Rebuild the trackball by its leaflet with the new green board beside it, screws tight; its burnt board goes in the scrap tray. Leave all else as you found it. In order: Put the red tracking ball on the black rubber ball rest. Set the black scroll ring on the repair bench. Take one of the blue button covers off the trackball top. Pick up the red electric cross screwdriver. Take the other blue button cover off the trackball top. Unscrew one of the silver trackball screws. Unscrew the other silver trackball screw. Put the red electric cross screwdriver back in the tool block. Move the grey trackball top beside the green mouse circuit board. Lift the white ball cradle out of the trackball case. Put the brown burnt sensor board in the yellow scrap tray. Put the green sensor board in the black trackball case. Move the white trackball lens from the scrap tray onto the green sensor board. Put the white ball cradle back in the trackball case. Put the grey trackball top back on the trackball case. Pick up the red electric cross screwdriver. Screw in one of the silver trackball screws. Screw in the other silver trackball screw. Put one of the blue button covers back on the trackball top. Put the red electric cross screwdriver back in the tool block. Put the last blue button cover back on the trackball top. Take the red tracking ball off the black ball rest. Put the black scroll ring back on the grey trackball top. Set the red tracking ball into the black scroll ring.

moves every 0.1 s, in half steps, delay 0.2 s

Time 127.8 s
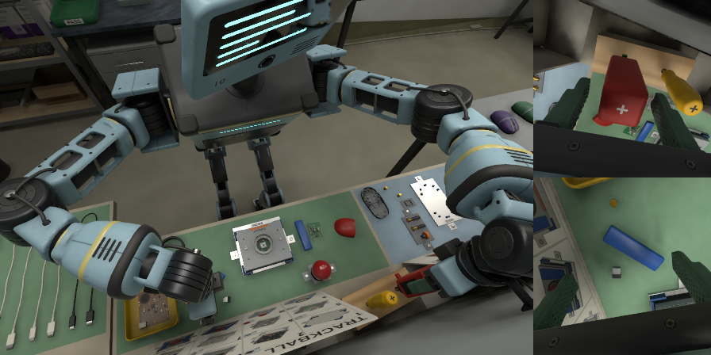C558 R473670269501600500471500596107e400608294 L588639273500600500409500458070e597597348

L500526500
hold
hold
L500498500500500500460
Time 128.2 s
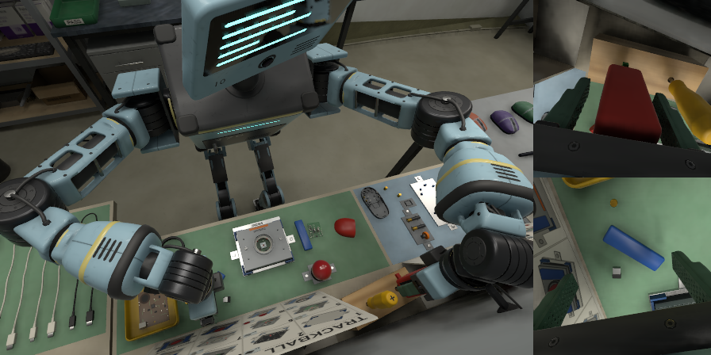C558 R473670269501600500471500596107e400608294 L588645273500600500409500458070e599601349

L500500500500500500460
L500500500500500500466
hold
hold
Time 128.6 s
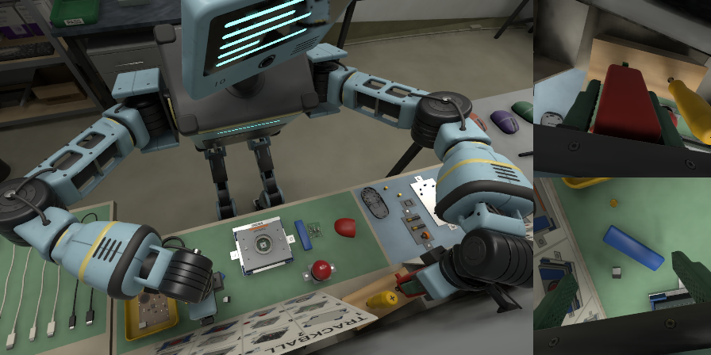C558 R473670269501600500471500596107e400608294 L588645273500600500409500458042e599601349

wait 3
L500488500
L500474500
L500450500
L500436500
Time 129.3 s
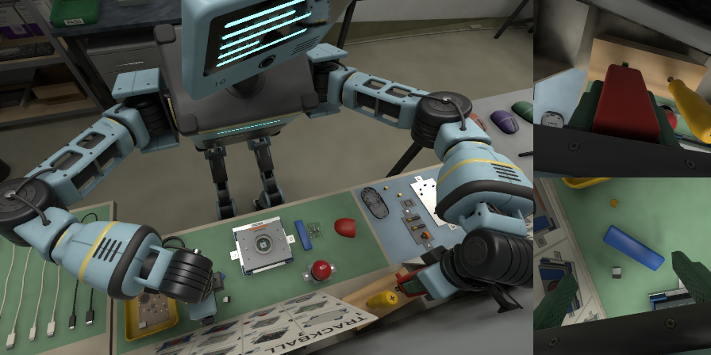C558 R473670269501600500471500596107e400608294 L588643273500600500409500458042e599600349

L500426500
L499428499e471466492
L499444499e473470495
L496464501
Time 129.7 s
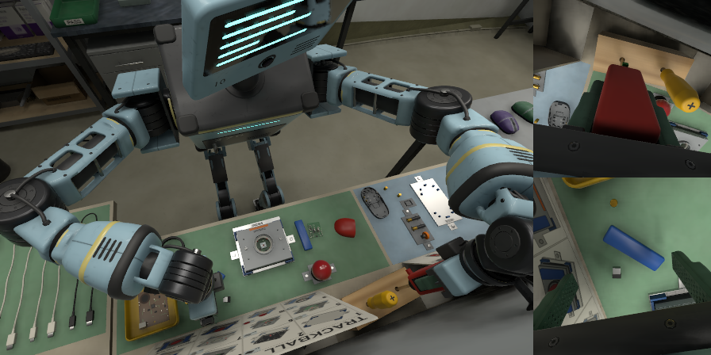C558 R473670269501600500471500596107e400608294 L588629273499600500409499458042e594594347

L480480511
L454488521500502500500
L430492533500504500500
L415494541500506500500
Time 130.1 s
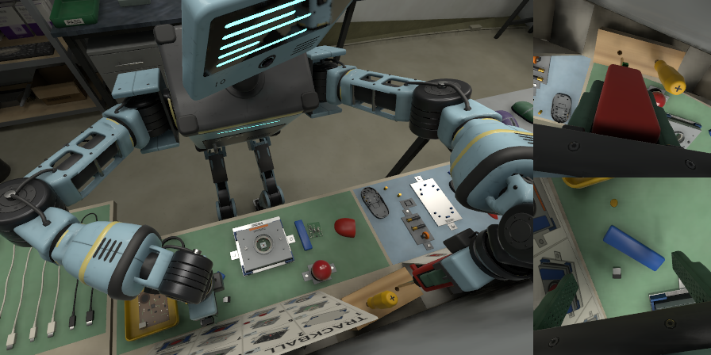C558 R473670269501600500471500596107e400608294 L583624275500600500409500458042e593591348

L408498545501506501500e508484514
L407504544501504501500e502484511
L407506544501504501500e497488506
L407510544501506501500e492490500
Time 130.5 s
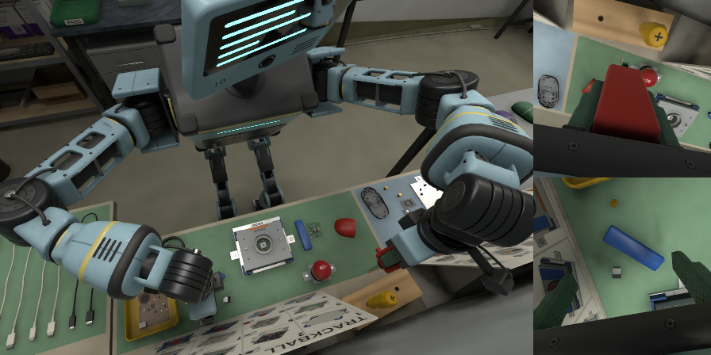C558 R473670269501600500471500596107e400608294 L565624283500600500408500462042e596588352

L407512544501506501500e489492497
L407510544500506500500e482490492
L407510544500504500500e476488489
L408512542501504501500e471486486
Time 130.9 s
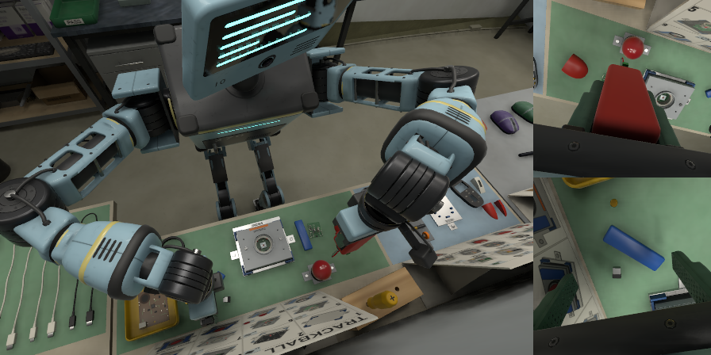C558 R473670269501600500471500596107e400608294 L545627293500600500406500466042e593586351

L410512541501506501500
L417512540
L432508533500504500500
L451504524
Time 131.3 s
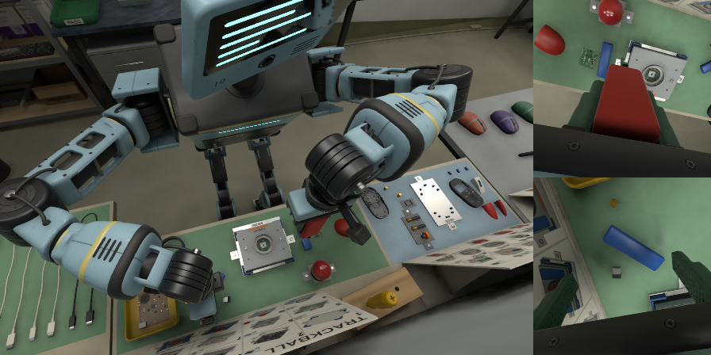C558 R473670269501600500471500596107e400608294 L525630301500600500405500469042e587583348

L473502512501502501500
hold
hold
hold
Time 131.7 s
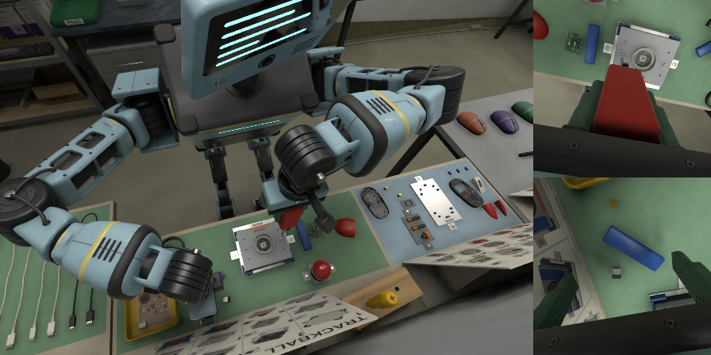C558 R473670269501600500471500596107e400608294 L519631304500600501405500470042e583583346

hold
L500512500
L501526501
L501528501
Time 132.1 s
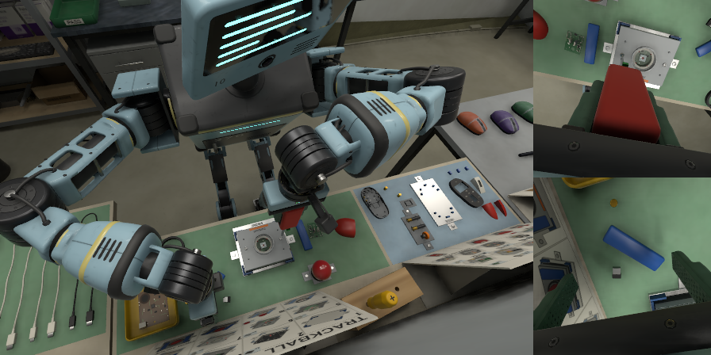C558 R473670269501600500471500596107e400608294 L519632304500600501405500470042e584583346

L500520500
L500514500e501500501
L500514500
L500514500
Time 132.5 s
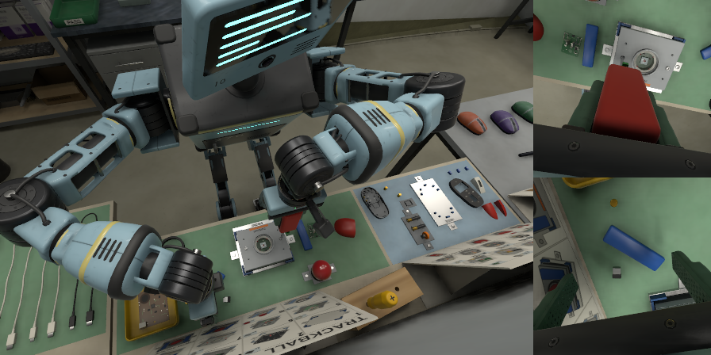C558 R473670269501600500471500596107e400608294 L519637305500600501405500470042e584585346

L500518500
L500520500
hold
L501520499
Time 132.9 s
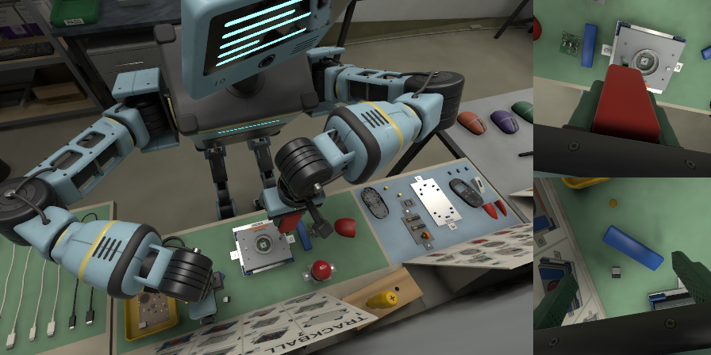C558 R473670269501600500471500596107e400608294 L519638305499600500405500470042e585585346

hold
hold
L501520499
hold
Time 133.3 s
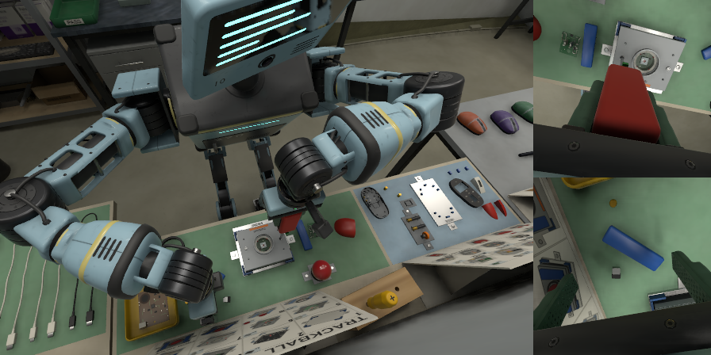C558 R473670269501600500471500596107e400608294 L519638305499600501405500470042e585585346

L501520499
hold
L501520499
L501520499
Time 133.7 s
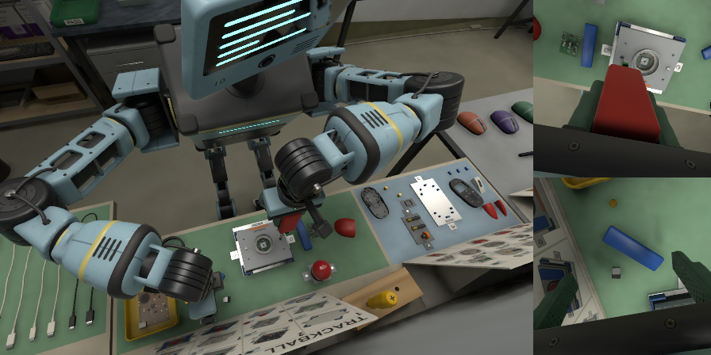C558 R473670269501600500471500596107e400608294 L519638305499600501405500470042e585585346

hold
L501520499
L501520499
L501520499
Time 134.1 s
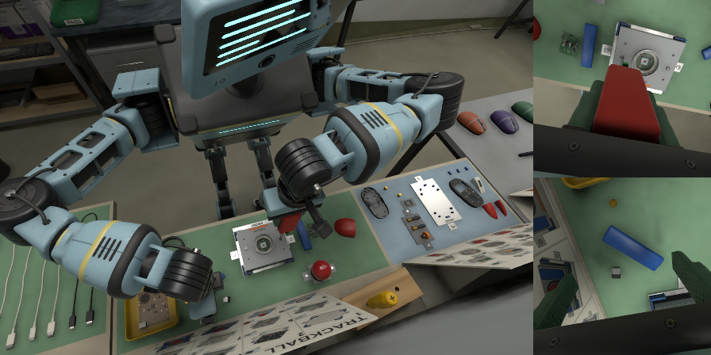C558 R473670269501600500471500596107e400608294 L519639305499600501405500470042e585586345

hold
L501520499
L501520499
L501520499
